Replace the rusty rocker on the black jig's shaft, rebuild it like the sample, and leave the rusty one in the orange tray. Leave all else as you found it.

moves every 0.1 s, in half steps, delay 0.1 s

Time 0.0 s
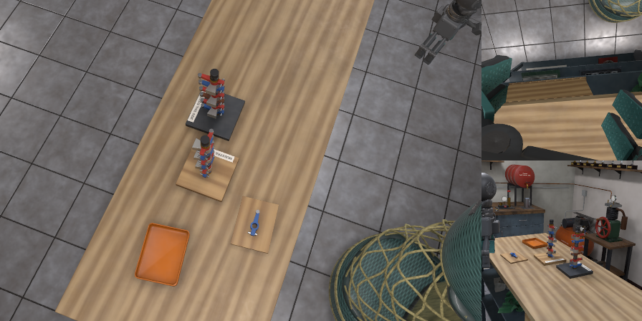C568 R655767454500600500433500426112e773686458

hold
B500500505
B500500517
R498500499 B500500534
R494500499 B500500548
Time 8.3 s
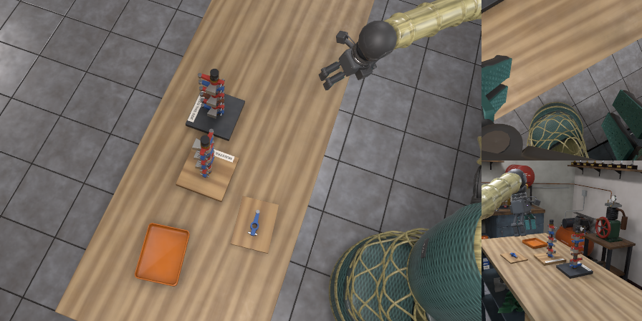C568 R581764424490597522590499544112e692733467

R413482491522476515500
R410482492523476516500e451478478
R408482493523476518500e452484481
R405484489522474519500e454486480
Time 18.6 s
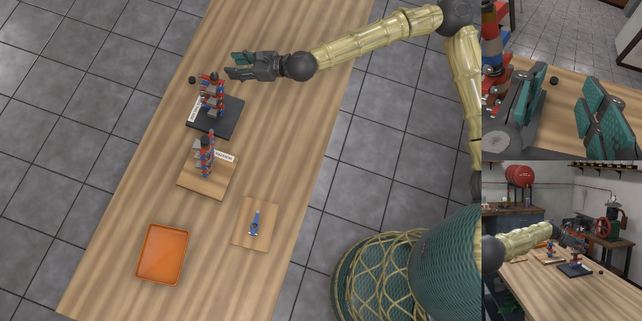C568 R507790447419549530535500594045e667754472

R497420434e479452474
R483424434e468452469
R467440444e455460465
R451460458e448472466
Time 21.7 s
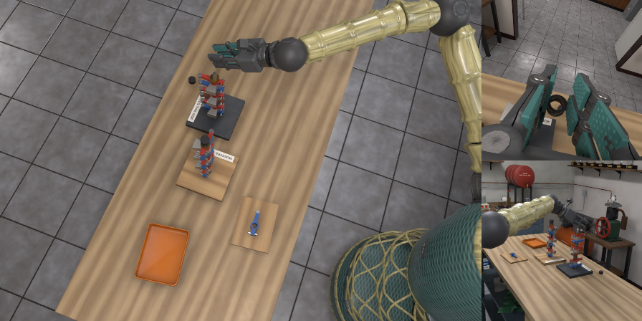C568 R494766440419550530535500594023e655742463

R520584550e526544528
R519588543e523546527
R516592537e517546524
R513594533e514542520
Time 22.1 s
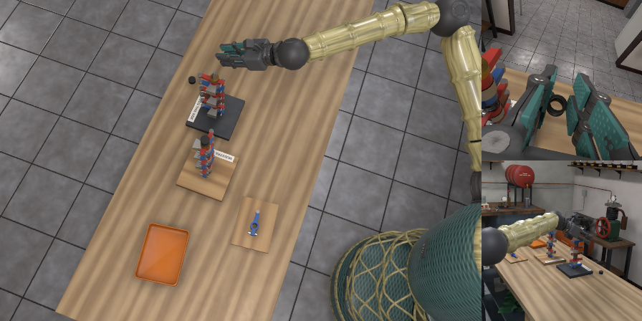C568 R499784452419550530535500594023e661752470

R510598525e507544517
R509598518e504546515
R506598514e498546513
R505598512e495544511
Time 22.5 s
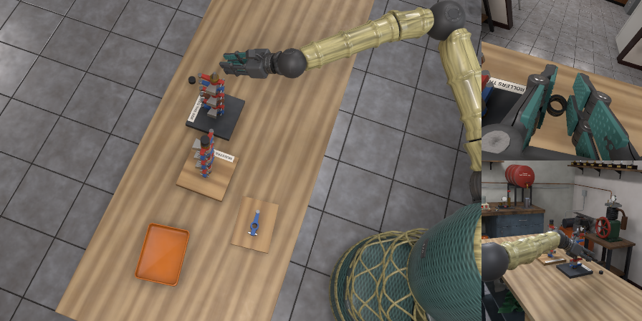C568 R501806458419550530535500594023e663762474

R504592506e494540508
R502582501e488540505
R501558498
R501536498
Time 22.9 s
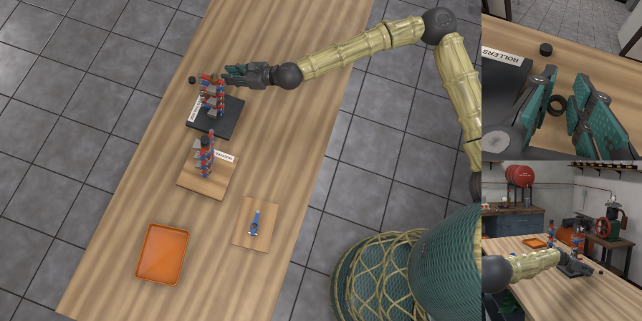C568 R502826460419550530535501594023e662772476

R502516496501500498500
R501504498
hold
hold
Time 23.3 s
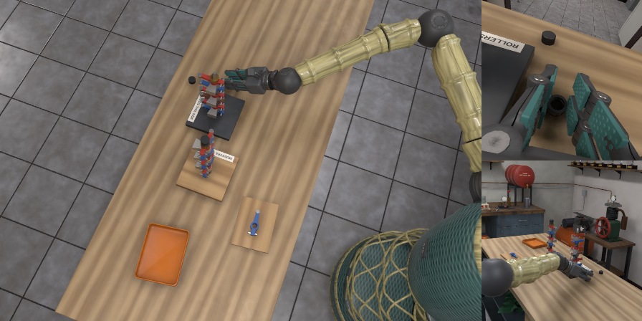C568 R502831460419550531535500594023e661773476

R500500500500500500521
hold
hold
R499498497
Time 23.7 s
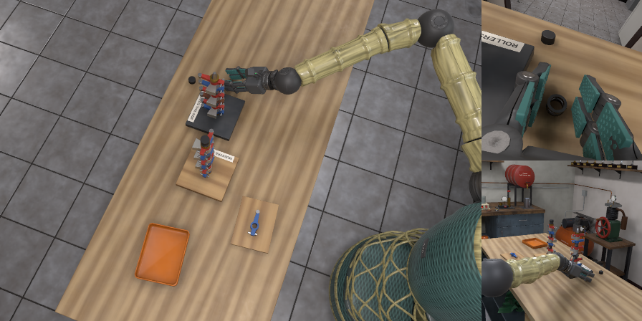C568 R502831460419550530535500594044e661774476

R500488496
R503468495
R506444487e512478499
R511420477e514472498
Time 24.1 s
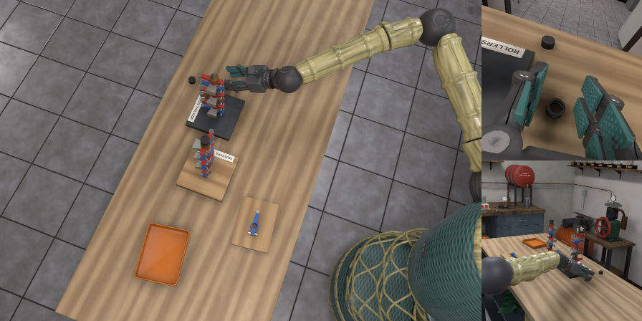C568 R503827460419550531535500594044e662772476

R518408469
R522406464
R523410458500500500503
R524412456e514466494
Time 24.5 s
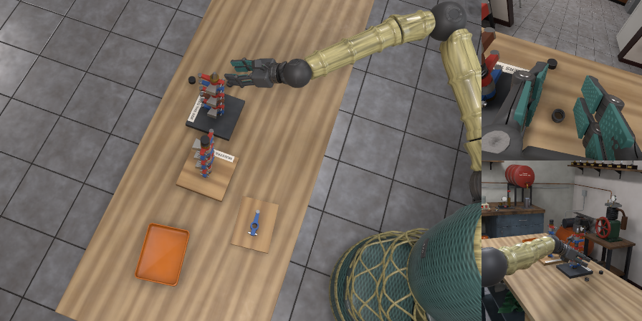C568 R507807452419550530535500594044e666764475

R522412455e512468493
R519410452e508460488
R508412448e495454482
R494414444e480454477
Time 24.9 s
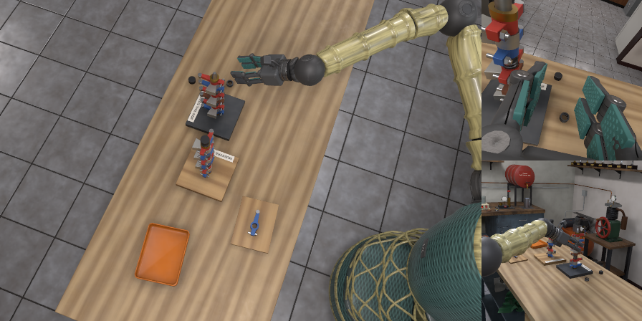C568 R512788442419550530535500594047e669755473

R471426446e461456470
R446442451e440462464
R427464462
R422484473
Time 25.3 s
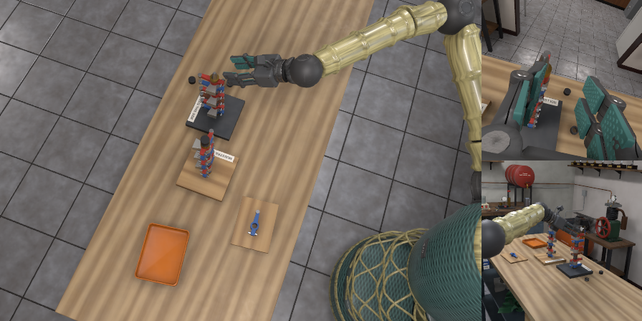C568 R503773431419550530535500594047e661746467

R436500489
R457508501e464506487
R477510506e481512497
R489508504
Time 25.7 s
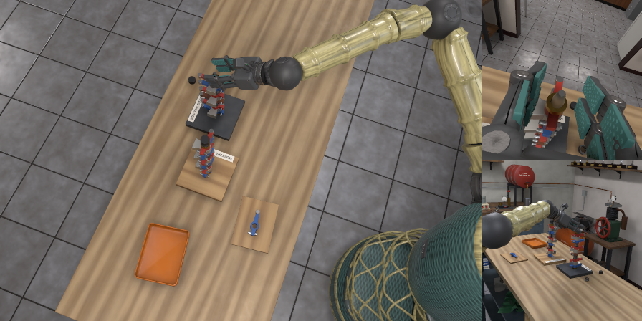C568 R491773429419551530535500594047e649743460

hold
hold
R504498502
R501500503500502500460
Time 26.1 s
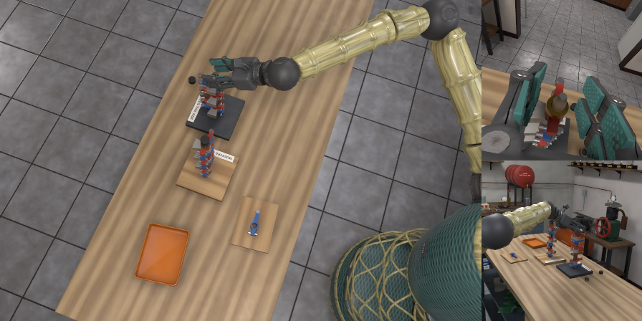C568 R490774429419550530535500594047e648744460

R500500500500500500460
R499498497500500500460
R501498498500500500464
hold
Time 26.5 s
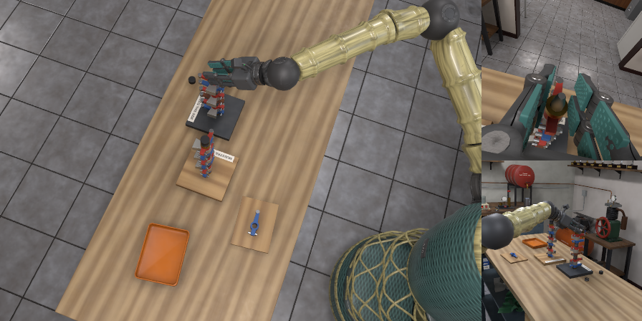C568 R490774429419550531535500593026e648744460

hold
R500492500
R500480500
R501464498
R501452498e504486493
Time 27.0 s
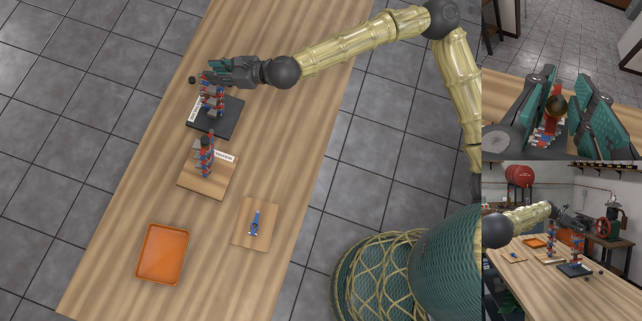C568 R490772430419550530535500594026e648743460

R500454509e504490495
R499466524e506494501
R498488546e513506511
R497518570e517524520
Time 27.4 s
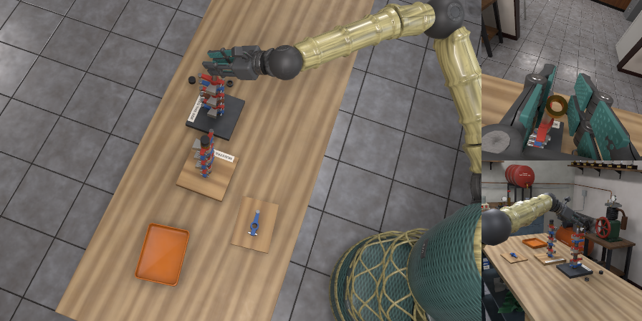C568 R490763432419550531535500594026e649740459

R497546583e518536527
R499566580e515542528
R498578568e513542524
R498584559e509544522
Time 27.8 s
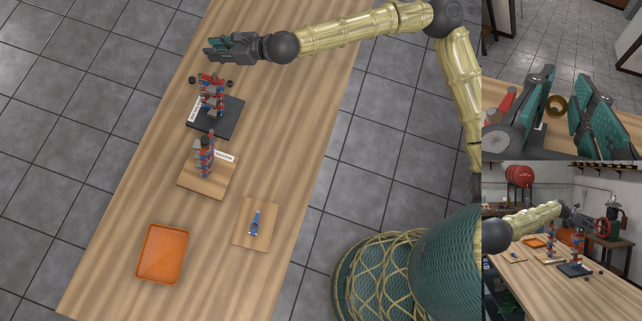C568 R490771449419550530535500594026e652747464

R499586553e506544521
R500594547e505544518
R499596538e501544516
R500598531502500501500e499546515
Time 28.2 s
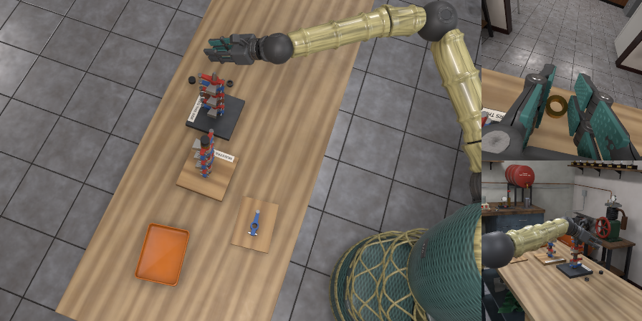C568 R489791461419550530535500594026e654757468

R500600522e498544513
R500602513e493546510
R500598509e489548508
R501590507e492544507
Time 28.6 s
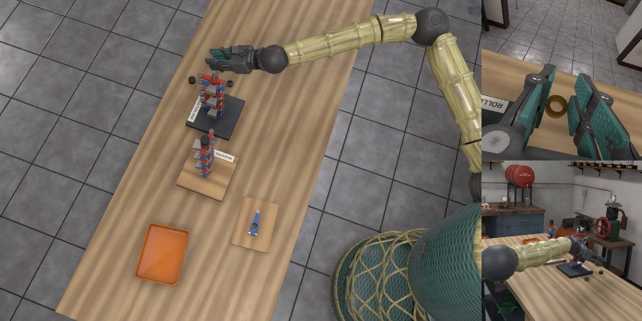C568 R489814467419550531535500594026e653767471

R501574503e491538505
R501550498
R501528498
R501508498
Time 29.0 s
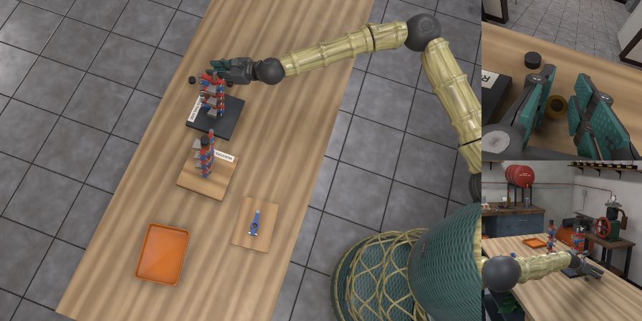C568 R489830468419550531535500594026e651775472

hold
hold
R501500498500500500521
hold
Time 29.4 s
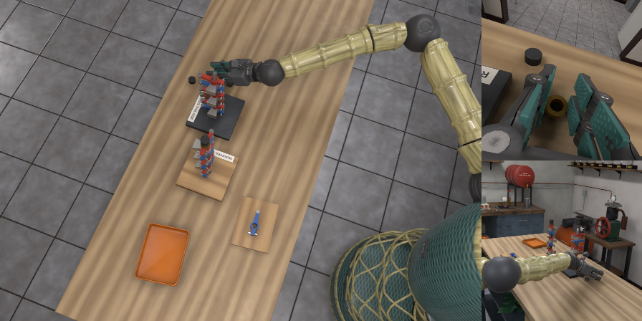C568 R489831468419550531535500593026e651776472

hold
hold
R498496499
R498478499
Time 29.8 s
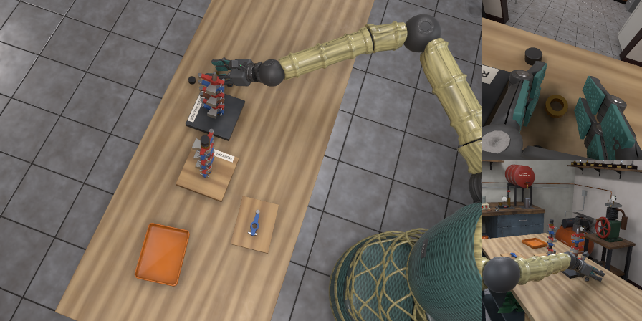C568 R489831468419550531536500593047e651776472

R502454496
R506424492e514464498
R509404487e517458497
R514396480e520454496
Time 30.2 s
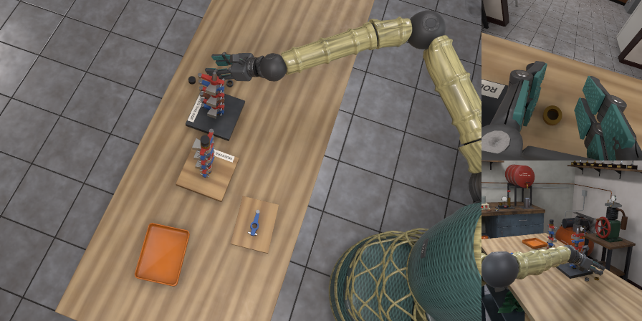C568 R490819467419549531535500594047e653771472

R519398474e521456497
R527402467e526456497
R534408459e528458498
R538414450e528464498
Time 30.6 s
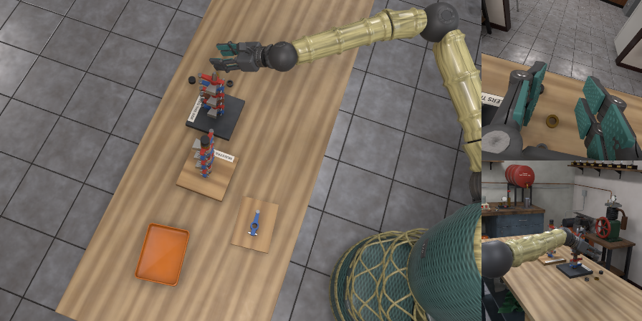C568 R495798461419549531535500594047e658761471

R541418444e526466497
R541424438e524468496
R539428434
R527436426
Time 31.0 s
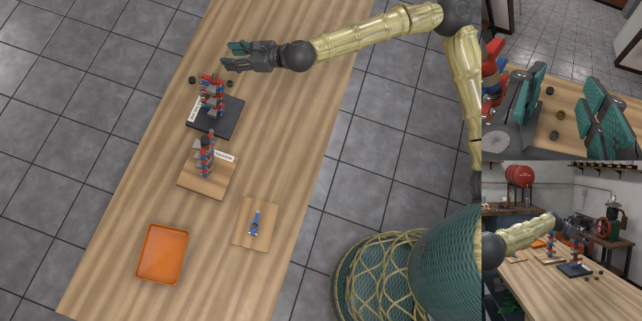C568 R504780448419549531535500594047e664753471

R512444421
R482470422e461472474
R455496433e441484471
R436520462e434496472
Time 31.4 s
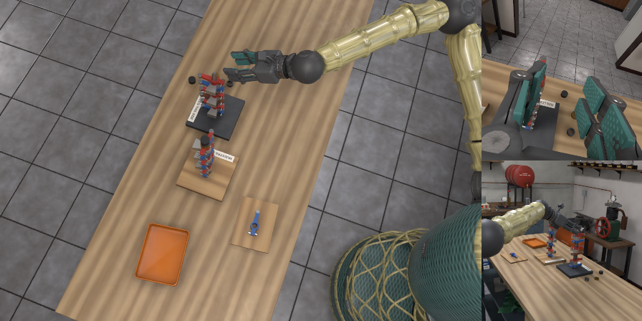C568 R504771432419550531535500594047e662745467

R433530487
R448528501
R467520508
R486508506
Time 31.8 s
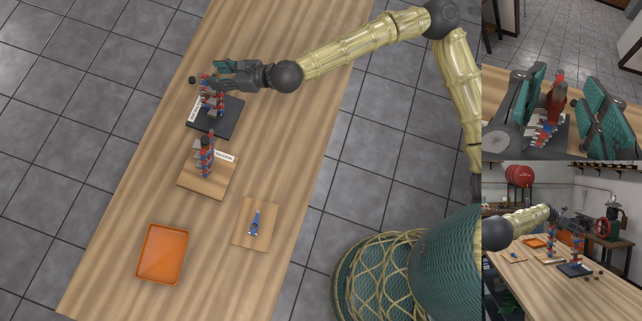C568 R492777429419550531536500593047e649745461

R496502500
hold
hold
R502500501500500500460
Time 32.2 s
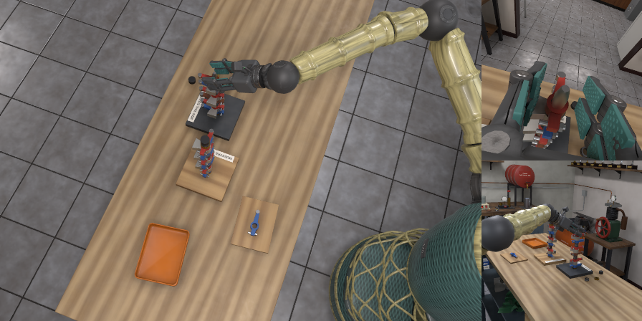C568 R490777429419550531535500594047e647746461

R502500501500500500460
R500498500500500500460
R500498500500500500466
hold
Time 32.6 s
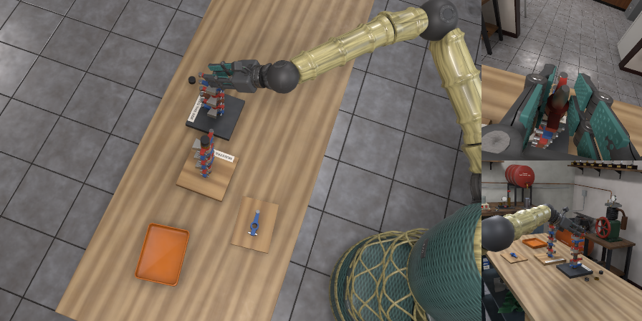C568 R490777430419550531535500594026e648746461

hold
R500496500
R500480500e500500500
R500462500
